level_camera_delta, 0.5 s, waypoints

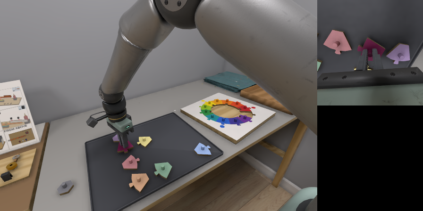R -166 399 448, 0 100 0, -70 0 72, 11. Base. Camera 437, -3 47 88, 100 7 0

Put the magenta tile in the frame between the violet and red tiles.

R588458528500490499489
